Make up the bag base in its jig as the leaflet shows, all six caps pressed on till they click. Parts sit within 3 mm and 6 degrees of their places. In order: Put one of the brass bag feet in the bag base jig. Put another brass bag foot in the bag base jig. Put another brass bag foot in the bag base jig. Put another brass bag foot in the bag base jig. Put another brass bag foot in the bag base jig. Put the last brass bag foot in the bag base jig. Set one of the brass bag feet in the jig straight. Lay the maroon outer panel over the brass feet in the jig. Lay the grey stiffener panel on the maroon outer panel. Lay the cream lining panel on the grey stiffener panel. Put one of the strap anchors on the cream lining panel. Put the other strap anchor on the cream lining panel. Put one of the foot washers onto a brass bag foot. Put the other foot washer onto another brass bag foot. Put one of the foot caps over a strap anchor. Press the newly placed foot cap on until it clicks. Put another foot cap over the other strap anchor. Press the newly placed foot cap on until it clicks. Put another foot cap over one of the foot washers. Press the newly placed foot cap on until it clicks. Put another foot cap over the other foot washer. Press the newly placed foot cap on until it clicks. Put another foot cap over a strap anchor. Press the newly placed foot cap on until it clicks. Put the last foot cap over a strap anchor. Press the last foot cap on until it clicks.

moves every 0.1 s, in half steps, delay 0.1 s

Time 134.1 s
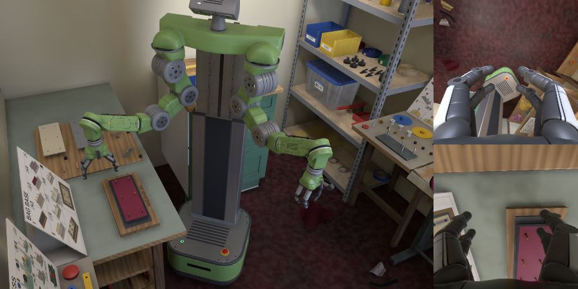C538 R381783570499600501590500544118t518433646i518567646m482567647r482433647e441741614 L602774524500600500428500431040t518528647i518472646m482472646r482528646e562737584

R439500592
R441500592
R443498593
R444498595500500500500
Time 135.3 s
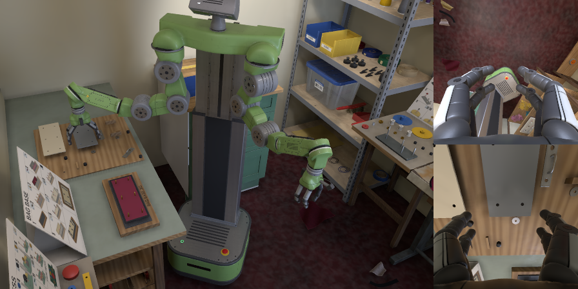C538 R347784630500600500590500544118t518433646i518567646m482567647r482433647e424736626 L602773524500600500428500431040t518528647i518472646m482472646r482528646e562737584

R467506588
R473506574
R483506550e482492518
R492506529e493494510
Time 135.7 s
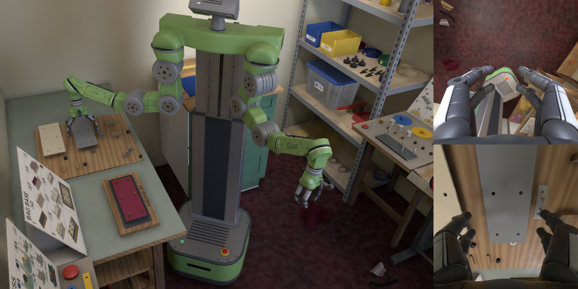C538 R341785648501600499590500544118t518433646i518567646m482567647r482433647e416734633 L601773524500600500428500431040t518528647i518472646m482472646r482528646e562737584

R497504513
hold
hold
hold
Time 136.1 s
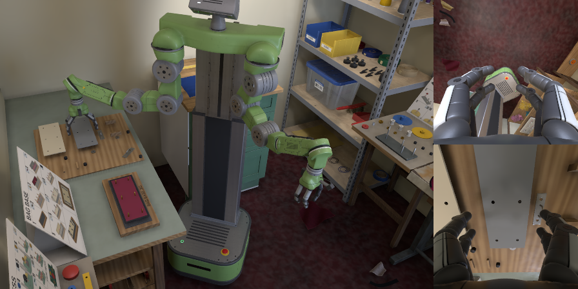C538 R340786650500600500590500544118t518433646i518567646m482567647r482433647e414733635 L602773524500600500428500431040t518528647i518472646m482472646r482528646e562737584

hold
hold
R504498499
hold
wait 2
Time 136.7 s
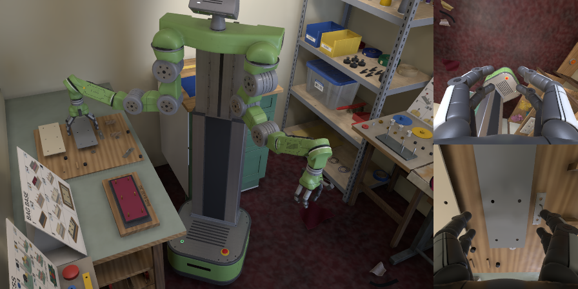C538 R340786650500600500590500544118t518433646i518567646m482567647r482433647e415733634 L601773524500600500428500431040t518528647i518472646m482472646r482528646e562737584

R502508499
R504520499
R504528499
R502530499
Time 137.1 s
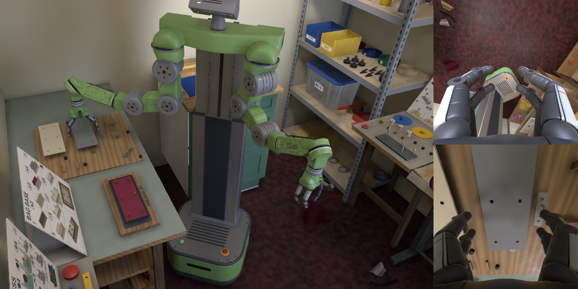C538 R341789650500600500590500544118t518433646i518567646m482567647r482433647e415734634 L602773524500600500428500431040t518528647i518472646m482472646r482528646e562737584

R502528501
R502522501
R502516501
R502508499
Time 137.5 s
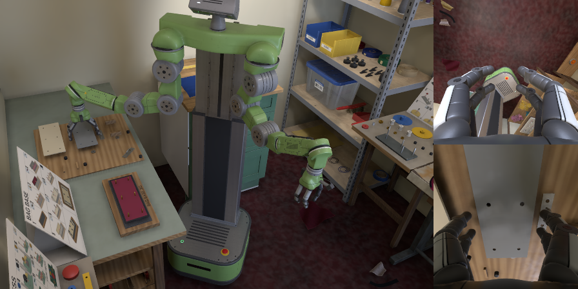C538 R341794650500600500590500544118t518433646i518567646m482567647r482433647e416737634 L601773524500600500428500431040t518528647i518472646m482472646r482528646e562737584

hold
R501500502
R501500502t500505500i500497500m500498500r500502500
Rt500510500i500491500m500493500r500508500
Rt500513500i500488500m500489500r500512500
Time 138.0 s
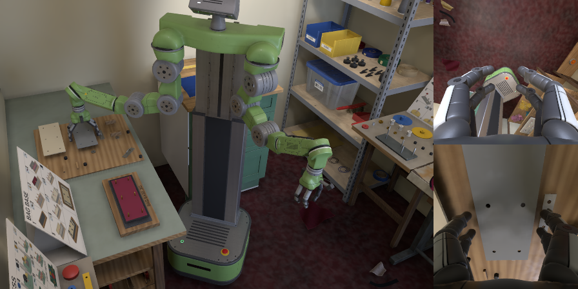C538 R341795650500600500590500544117t518434647i518567646m482567647r482433647e416738634 L602773524500600500428500431040t518528647i518472646m482472646r482528646e562737584

Ri500488500m500490500r500511500
Rt500505500i500489500m500490499r500511500
Rt500493500i500498500m500501500r500501500
Rt500503502i500485501m500488501r500514501
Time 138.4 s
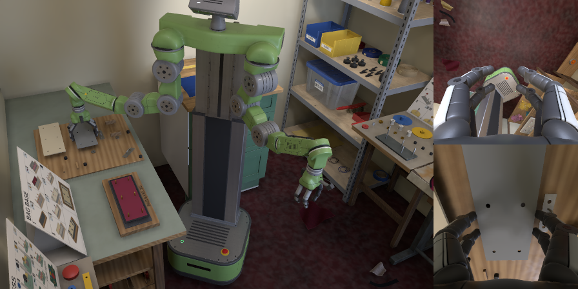C538 R341795650500600500590500544096t518444646i518556646m482557647r482444647e416738634 L601773524500600500428500431040t518528647i518472646m482472646r482528646e562737584

Rt500515502i500472500m500474501r500528500
Rt500524501i500461497m500463498r500539497
Rt500522500
Rr500540496
Ri500464496m500466497
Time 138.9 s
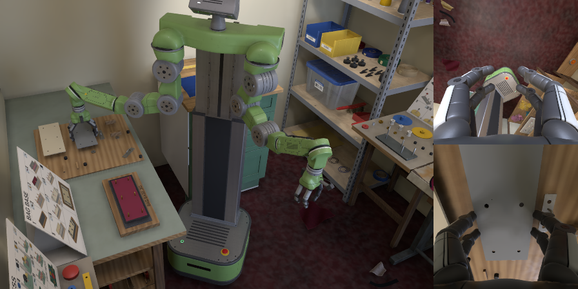C538 R341795650500600500590500544094t518443648i518553647m482554647r482444647e416738634 L601773524500600500428500431040t518528647i518472646m482472646r482528646e562737584

Rr500540497
R502496501
R502488499
R503480497
R509468481
R516460460
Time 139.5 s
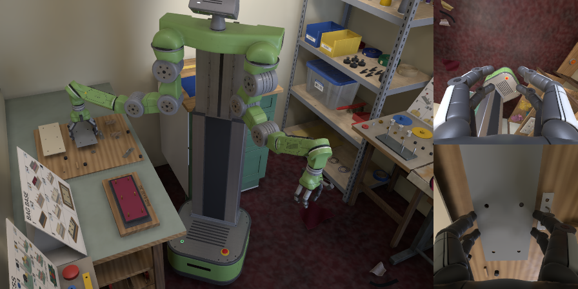C538 R341793649500600500590500544094t518443648i518553647m482554647r482444647e416737634 L601773524500600500428500431040t518528647i518472646m482472646r482528646e562737584

R525460435
R534468415
R538476406
R542484405
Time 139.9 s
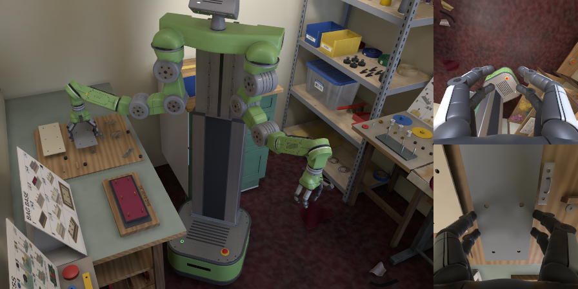C538 R346785634499600500590501544094t518443648i518553647m482554647r482444647e421736629 L602773524500600500428500431040t518528647i518472646m482472646r482528646e562737585

R544490405
R546496406
R547498408
R549500407
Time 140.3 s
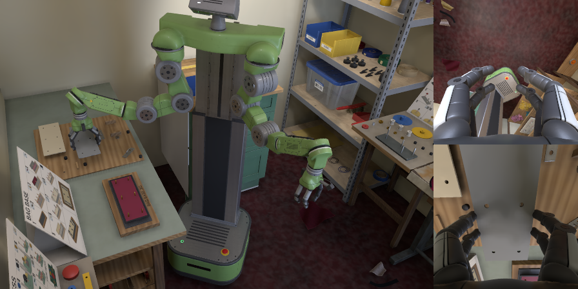C538 R355784614499600500590500544094t518443648i518553647m482554647r482444647e429737623 L602773524500600500428500431040t518528647i518472646m482472646r482528646e562737585

R551500409
R551500409
R554500410
R555500414
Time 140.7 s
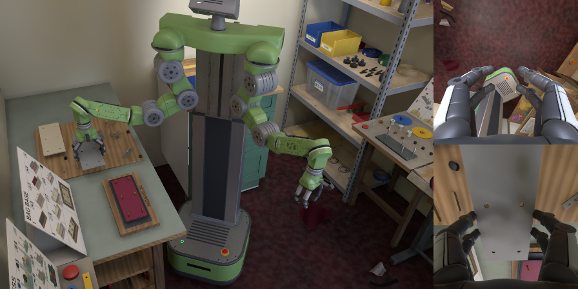C538 R366784594499600501590500544094t518443648i518553647m482554647r482444647e436739619 L602773524500600500428500431040t518528647i518472646m482472646r482528646e562737584

R557500415
R559498415
R562498416
R565498419499502498500
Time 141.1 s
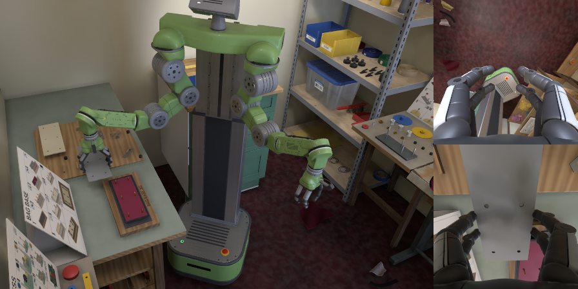C538 R378784576499600501590500544094t518443648i518553647m482554647r482444647e440741616 L602773524500600500428500431040t518528647i518472646m482472646r482528646e562737584

R568500423
R570500424498500499500
R573502427
R573504434
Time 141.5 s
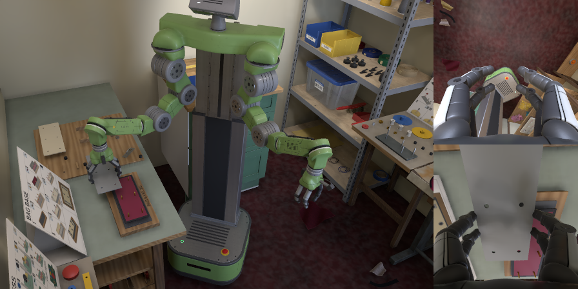C538 R392784559500600501590500543094t518443648i518553647m482554647r482444647e443742613 L602774524500600500428500431040t518528647i518472646m482472646r482528646e562737585

R565504444
R555506453
R537506469
R522506483
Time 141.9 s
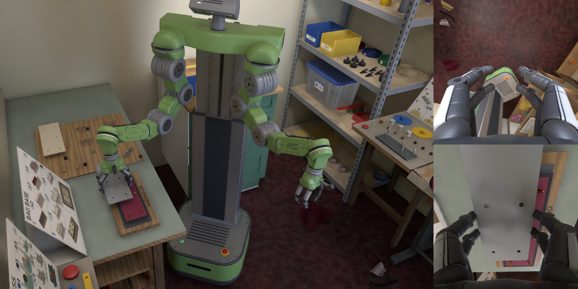C538 R405785547500600501590500543094t518443648i518553647m482554647r482444647e445744610 L602774524500600500428500431040t518528647i518472646m482472646r482528646e562737585

hold
hold
R501498502
hold
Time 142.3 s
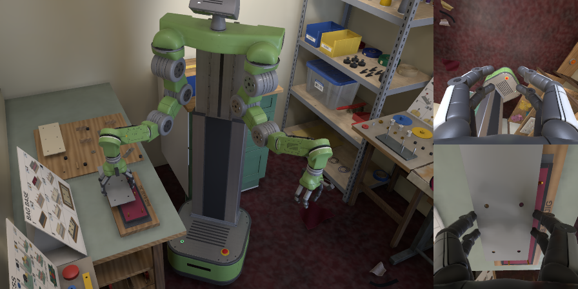C538 R407786546500600500590500543094t518443648i518553647m482554647r482444647e445745609 L602774524500600500428500431040t518528647i518472646m482472646r482528646e562737585

hold
R503500497
R510500493
R523500485
R533500476
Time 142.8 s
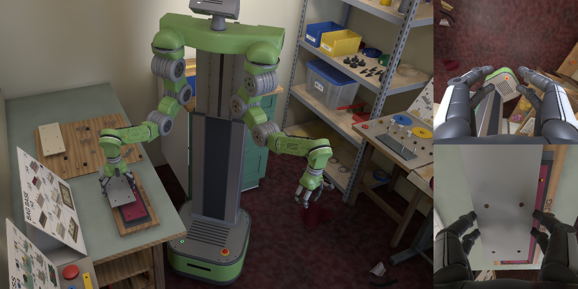C538 R408786545500600500590500543094t518443648i518553647m482554647r482444647e445745609 L602774524500600500428500431040t518528647i518472646m482472646r482528646e562737585

R543502467
R547504462502500499500
R544504465
R537502471500500500500
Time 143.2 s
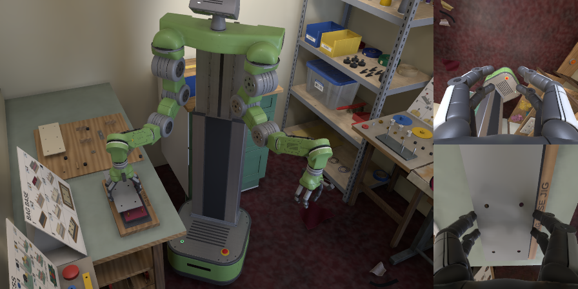C538 R416787538500600501590500543094t518443648i518553647m482554647r482444647e446745605 L602774524500600500428500431040t518528647i518472646m482472646r482528646e562737585

R526500480
R516500489
R508504498
R502510501
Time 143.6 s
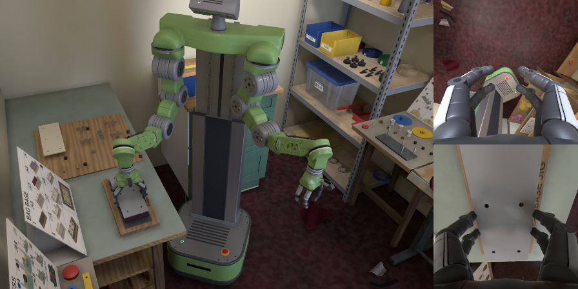C538 R422788533500600501590500543094t518443648i518553647m482554647r482444647e447746602 L602774524500600500428500431040t518528647i518472646m482472646r482528646e562737585

R499516502
R498516501
R499516502
R501514502
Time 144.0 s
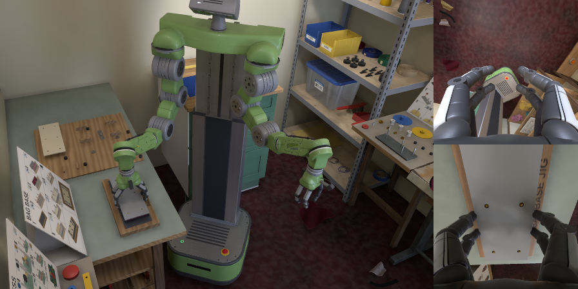C538 R423791533500600501590499543094t518443648i518553647m482554647r482444647e447748602 L602774524500600500428500431040t518528647i518472646m482472646r482528646e562737585

R499510502
R499506502
hold
R501502502
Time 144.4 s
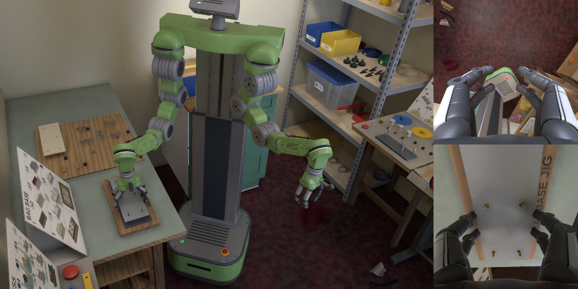C538 R423793532500600501590500543094t518443648i518553647m482554647r482444647e447749603 L602774524500600500428500431040t518528647i518472646m482472646r482528646e562737585

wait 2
Rt500515501i500473499m500474499r500531499
Rt500505501i500491501m500491501r500510501
Rt500499500i500501500m500501500r500499500
Rt500499500i500501500m500501500r500499500
Rt500499500i500502500m500502500r500499500
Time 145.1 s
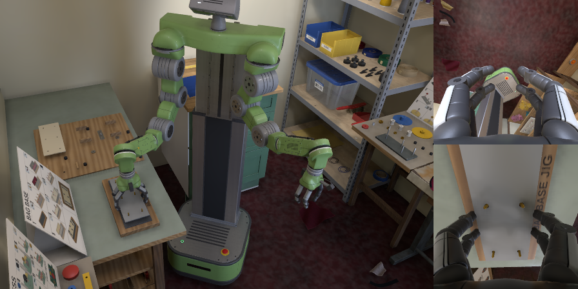C538 R423793532500600501590500543096t518442648i518554647m482555647r482443647e447749603 L602774524500600500428500431040t518528647i518472646m482472646r482528646e562737585

Rt500498500i500502500m500502500r500498500
Rt500495499i500507500m500506500r500495500
Rt500494499i500508500m500508500r500493500
Rt500496499m500506499r500496500
hold
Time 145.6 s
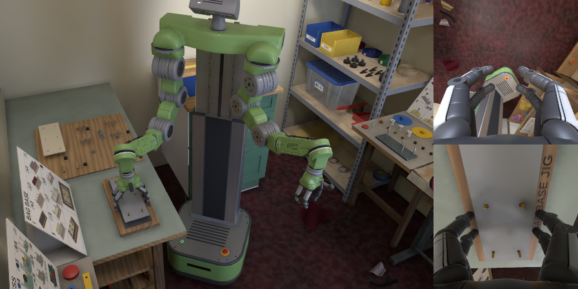C538 R423793532500600501590499543109t518437647i518561647m482561647r482437647e447749603 L602774524500600500428500431040t518528647i518472646m482472646r482528646e562737585

hold
Rm500501500
R499498502
R499488502
R497478505
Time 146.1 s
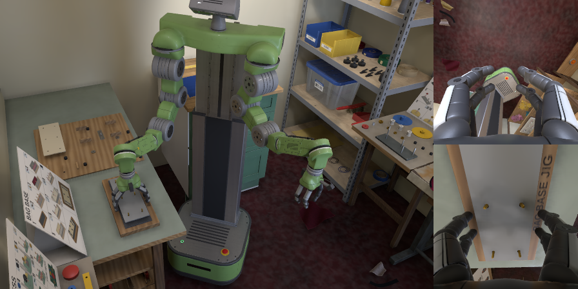C538 R423793532500600501590499543113t518435646i518564647m482564647r482436647e447749603 L602774524500600500428500431040t518528647i518472646m482472646r482528646e562737585

R487468514t500501500
R472462527t500498500i500503500m500502500r500497500
R450464545
R429474559m500502500r500498500
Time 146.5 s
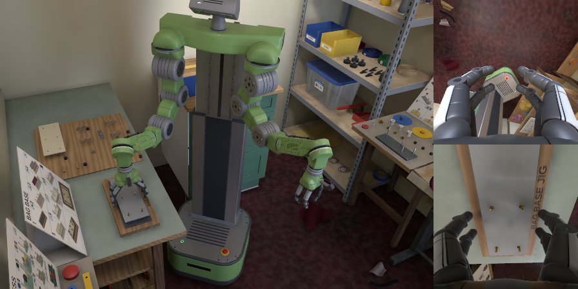C538 R420787535500600501590500543114t518435646i518565647m482565647r482435646e447746604 L602774524500600500428500431040t518528647i518472646m482472646r482528646e562737585

R418484569
R416492571
R417496573
R417500573e489486520 Le500502500
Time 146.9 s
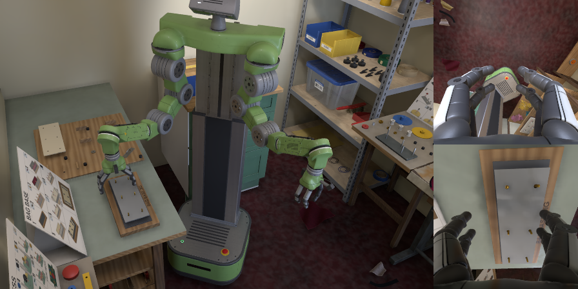C538 R404783549501600500590499543118t518433646i518567647m482567647r482433646e445743610 L602774524500600500428500431040t518528647i518472646m482472646r482528646e562737585

R417500573
R414500572
R415500574
R414498572
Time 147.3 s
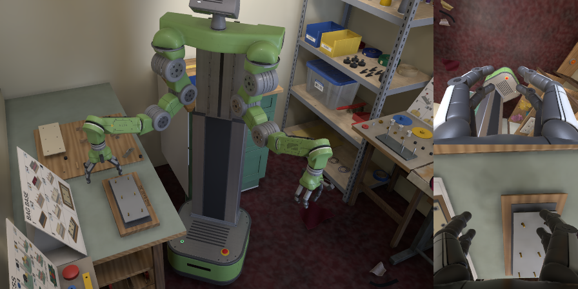C538 R386783564501600500590499543118t518433646i518567647m482567647r482433646e441741613 L602774524500600500428500431040t518528647i518472646m482472646r482528646e562737584

R416498571
R417500573
R417500573
R417500573
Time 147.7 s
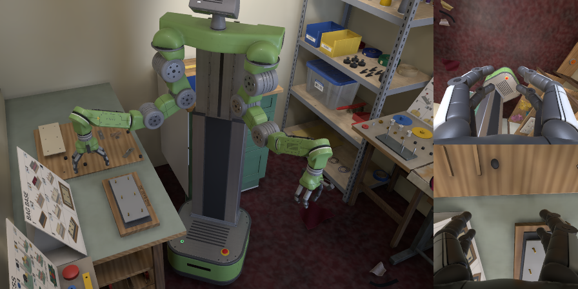C538 R369783579501600500590499543118t518433646i518567647m482567647r482433646e434739614 L602774524500600500428500431040t518528647i518472646m482472646r482528646e562737584

R417500573
R416498571
R416498571
R416498571
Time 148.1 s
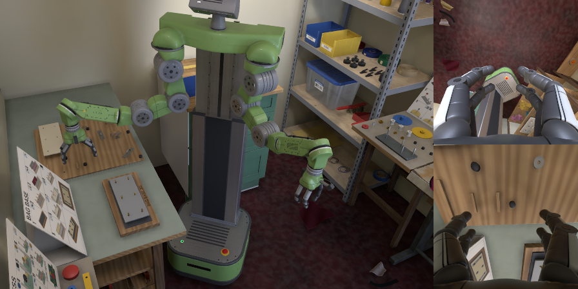C538 R351783594501600500590499543118t518433646i518567647m482567647r482433646e423736616 L602773524500600500428500431040t518528647i518472646m482472646r482528646e562737584

R416498571499500502500
R416498571
R417498573
R417498573
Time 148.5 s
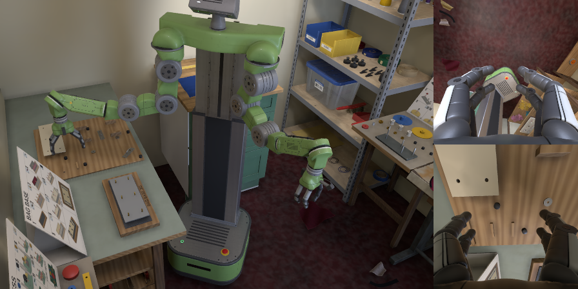C538 R333784609501600500590499543118t518433646i518567647m482567647r482433646e408732620 L602773524500600500428500431040t518528647i518472646m482472646r482528646e562737584

R416500571
R420502568
R428504562
R440504552
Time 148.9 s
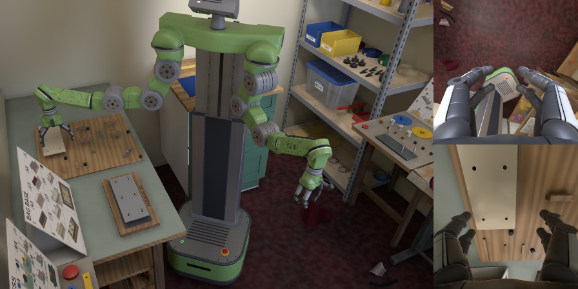C538 R316784624502600500590498543118t518433646i518567647m482567647r482433646e392724625 L601773524500600500428500431040t518528647i518472646m482472646r482528646e562737584

R458504535
R476504519
R492502508
R499498502
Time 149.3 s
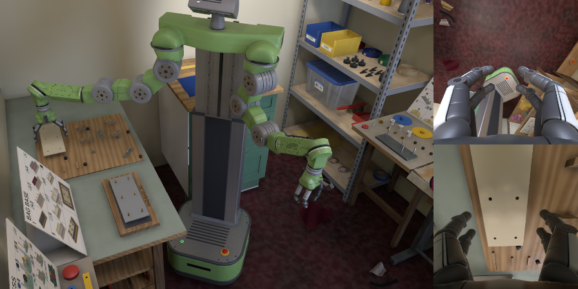C538 R306786633501600500590499543118t518433646i518567647m482567647r482433646e383717629 L601773524500600500428500431040t518528647i518472646m482472646r482528646e562737584

hold
hold
R500508500
R500520500501500502500
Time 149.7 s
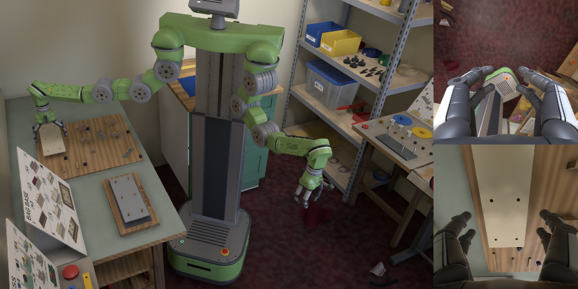C538 R306786633500600500590500543118t518433646i518567647m482567647r482433646e383717629 L601773524500600500428500431040t518528647i518472646m482472646r482528646e562737584

R502526501
R504530501
R502526501
R502522501
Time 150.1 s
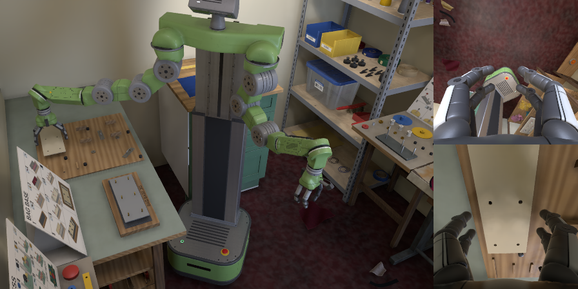C538 R306791633500600500590500543118t518433646i518567647m482567647r482433646e383719629 L601773524500600500428500431040t518528647i518472646m482472646r482528646e562737584

R502514499
R500508500
hold
hold
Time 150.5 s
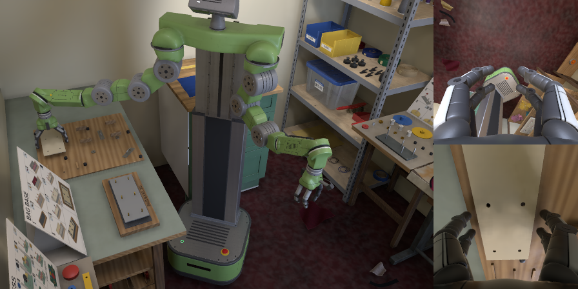C538 R306795633500600500590500543118t518433646i518567647m482567647r482433646e382720629 L601773524500600500428500431040t518528647i518472646m482472646r482528646e562737584

hold
Rt500505500i500498500m500497500r500503500
R502498501500498500500t500510500i500492500m500492500r500509500
Rt500513500i500489500m500488500r500512500
Ri500489500m500489500r500512500
